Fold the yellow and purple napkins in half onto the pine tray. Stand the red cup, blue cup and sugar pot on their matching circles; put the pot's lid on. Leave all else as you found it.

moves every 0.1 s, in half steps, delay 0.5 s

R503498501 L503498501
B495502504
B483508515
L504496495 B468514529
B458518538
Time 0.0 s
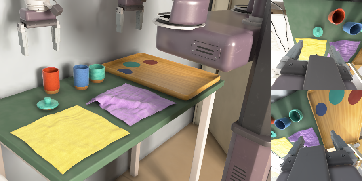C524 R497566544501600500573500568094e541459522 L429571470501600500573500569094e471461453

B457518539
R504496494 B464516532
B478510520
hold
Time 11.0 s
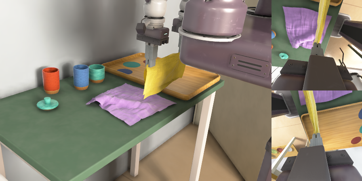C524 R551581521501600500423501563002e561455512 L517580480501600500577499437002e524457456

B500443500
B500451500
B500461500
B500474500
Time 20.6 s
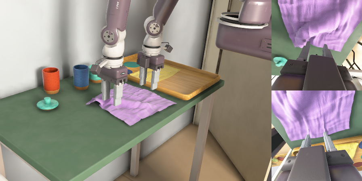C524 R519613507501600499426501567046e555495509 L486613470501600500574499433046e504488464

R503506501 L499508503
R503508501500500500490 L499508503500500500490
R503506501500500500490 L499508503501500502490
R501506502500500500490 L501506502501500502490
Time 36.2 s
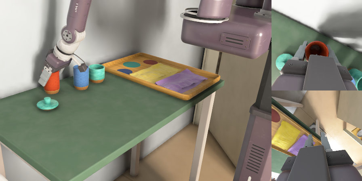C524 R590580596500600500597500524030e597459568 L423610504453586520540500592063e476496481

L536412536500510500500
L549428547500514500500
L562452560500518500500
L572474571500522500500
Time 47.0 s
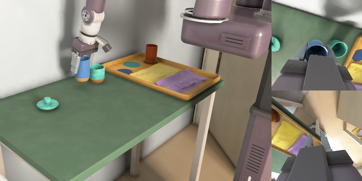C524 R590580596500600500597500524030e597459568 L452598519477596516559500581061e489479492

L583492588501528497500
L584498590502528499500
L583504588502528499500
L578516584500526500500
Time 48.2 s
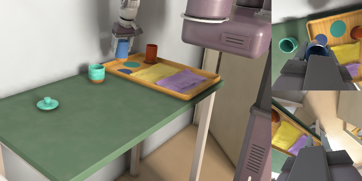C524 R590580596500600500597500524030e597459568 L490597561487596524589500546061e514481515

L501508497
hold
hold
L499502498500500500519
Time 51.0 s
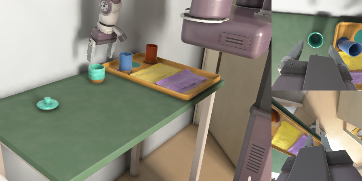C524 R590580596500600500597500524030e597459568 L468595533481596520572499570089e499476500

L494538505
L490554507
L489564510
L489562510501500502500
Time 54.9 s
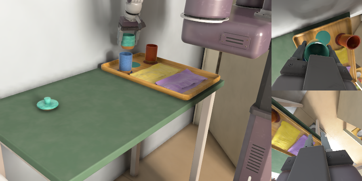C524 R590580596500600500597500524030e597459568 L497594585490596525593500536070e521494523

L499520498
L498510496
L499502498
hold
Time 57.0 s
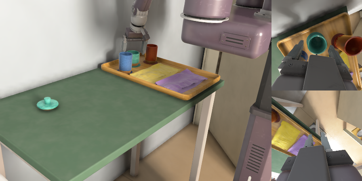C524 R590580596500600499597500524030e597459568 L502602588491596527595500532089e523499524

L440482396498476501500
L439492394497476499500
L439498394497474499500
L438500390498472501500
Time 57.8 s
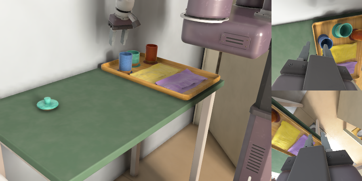C524 R590580596500600500597500524030e597459568 L481584550485596524583499556046e509469504

L434500388499468498500
L433500386500468500500
L435500385500468500500
L436506387500470500500
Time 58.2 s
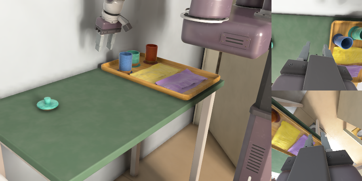C524 R590580596500600500597500524030e597459568 L471585531481596520572500570046e503466497

L437514389500470500500
L438528392500470500500
L442540395500472500500
L447548401500474500500
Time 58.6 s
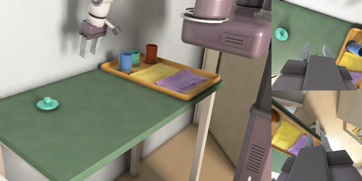C524 R590580596500600500597500524030e597459568 L458585510477596515554500584046e495465485

L454546414500478500500
L466534434500484500500
L478520457501490502500
L490508476
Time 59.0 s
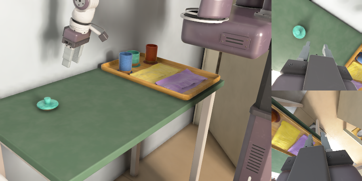C524 R590580596500600500597500524030e597459568 L446588489474596510535500594046e487468473

hold
hold
hold
L499510498
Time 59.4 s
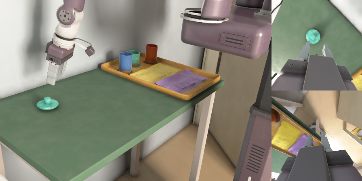C524 R590580596500600500597500524030e597459568 L437597473474596506520500598046e479477464

L496522500
L489542501500500500500
L483556502
L484558499
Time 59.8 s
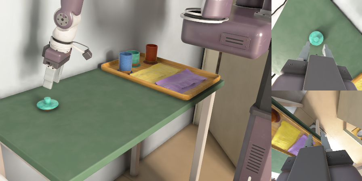C524 R590580596500600500597500524030e597459568 L435598470473596505518500598046e478479462

L487550500
L493534499
L496518500
hold
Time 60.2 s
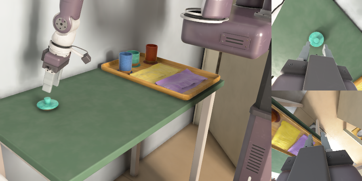C524 R590580596500600500597500524030e597459568 L434603470473596505518500598046e477483462

L502500499
hold
L502498499500502500467
Le519510497
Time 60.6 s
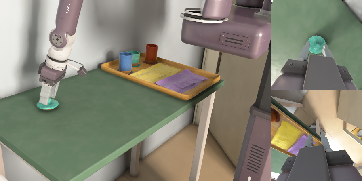C524 R590580596500600500597500524030e597459568 L431614471473596505518500598046e474494463

Le519510497
Le519510497
Le519510497
Le519510497
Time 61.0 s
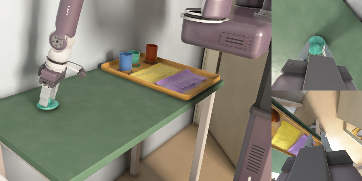C524 R590580596500600500597500524030e597459568 L431615471473596505518500598046e474495463

Le519510497
Le519510497
Le519510497
Le519510497
Le519510497
Le514508497
Le514508497
L502492499
Re501500502 L502482499e511490499
L504466503e516474501
L507446510501502502500
L517430525500506500500
L529424544500512500500
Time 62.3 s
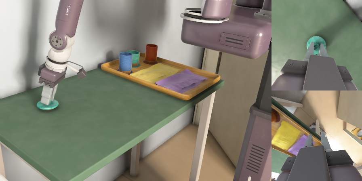C524 R590580596500600500597500524030e597459568 L431615471473596505519500598021e474495463

L539424563500518500500
L547428575500520500500
L552438584499524498500
L554450589499526498500
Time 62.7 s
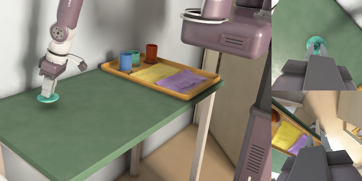C524 R590580595500600500597500524030e597459568 L432605473472596506520500598021e478486464

L557466594500526500500
L560480600500528500500
L564492604500530500500
L567498605500530500500
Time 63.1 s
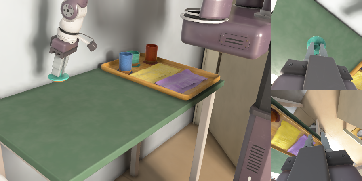C524 R590580596500600500597500524030e597459568 L439592485473596509532500595021e483475469

L566500603502530499500
L566500603502530499500
L566500603502530499500
L566500603500530500500
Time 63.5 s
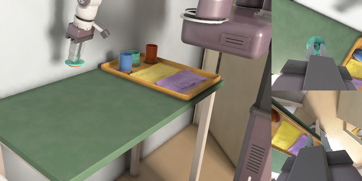C524 R590580596500600500597500524030e597459568 L452586507476596514552501586021e494468482

L566498603500528500500
L567500601502528499500
L567500601502526499500
L565498602502526499500
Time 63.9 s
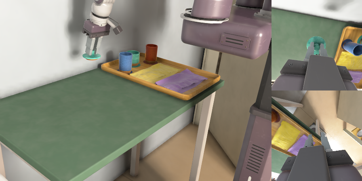C524 R590580596500600500597500524030e597459568 L464586528479596518568501573021e501469494

L562500601502524499500
L564502600502524499500
L563508598502522499500
L562514596502522499500
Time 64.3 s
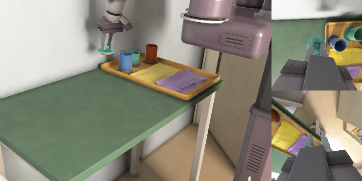C524 R590580596500600500597500524030e597459568 L477586549483596522581501558021e509473504

L559518594502520499500
L554520585502518499500
L543516568503514501500
L530512545503508501500
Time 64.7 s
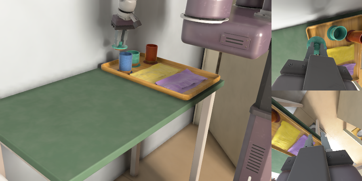C524 R590580596500600500597500524030e597459568 L490587569487596524590501544021e517479514

L517504525502504499500
hold
L503498501
hold
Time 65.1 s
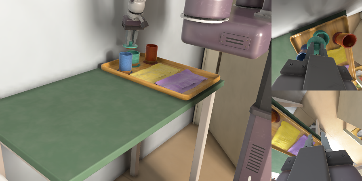C524 R590580596500600500597500524030e597459568 L500591585490596525594501534021e522488520

hold
L498506496
L498514496
L498524496
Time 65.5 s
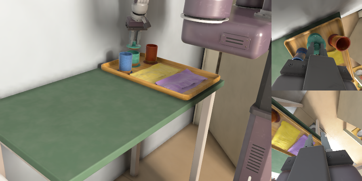C524 R590580596500600500597500524030e597459568 L502592590491596526595500531021e525494523

L498528496
L499526498
L501522497
L501514497
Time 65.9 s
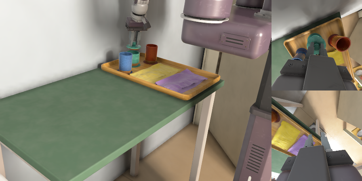C524 R590580596500600500597500524030e597459568 L502594590491596526595500531021e525495523

L501508497
hold
hold
hold
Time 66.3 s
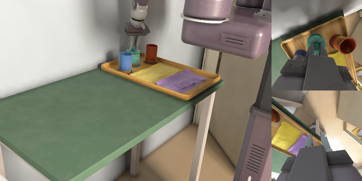C524 R590580596500600500597500524030e597459568 L502599591491596526595500531021e524500523

L502504495
L502502495
L502500495
L502500495500500500523
hold
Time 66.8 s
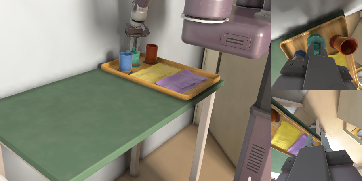C524 R590580596500600500597500524030e597459568 L502600591491596526595501531021e524502524

hold
hold
L500496496
L500488496
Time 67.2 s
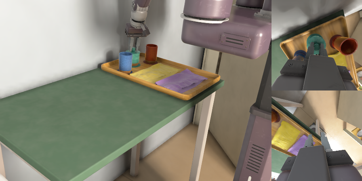C524 R590580596500600500597500524030e597459568 L502600591491596526595501531030e524501524

L503476492
L505460484
L508444471
L514430457
L518426446
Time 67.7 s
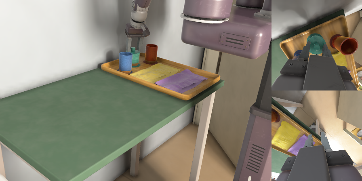C524 R590580596500600500597500524030e597459568 L502600590491596526595501531044e524500523

L520434443
L518446446
L513464460
L507478474
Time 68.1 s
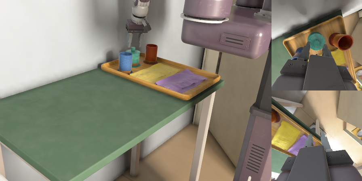C524 R590580596500600499597500524030e597459568 L503593588491596526595501531044e525492522

L503488485
hold
hold
hold
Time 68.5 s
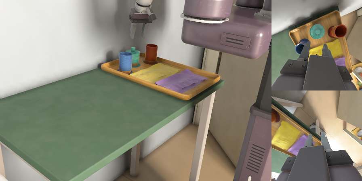C524 R590580596500600500597500524030e597459568 L507580577491596527595501531044e527474515

hold
hold
hold
hold
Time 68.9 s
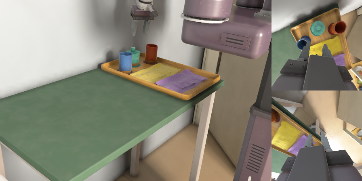C524 R590580596500600500597500524030e597459568 L508577574491596526595501531044e528470513

hold
hold
hold
hold
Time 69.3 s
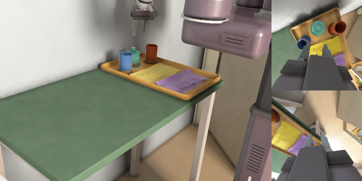C524 R590580596500600500597500524030e597459568 L508577574491596526595501531044e528470513

hold
hold
hold
hold
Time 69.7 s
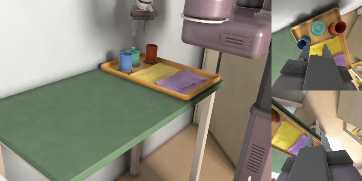C524 R590580596500600500597500524030e597459568 L508577574491596526595501531044e528470513

done
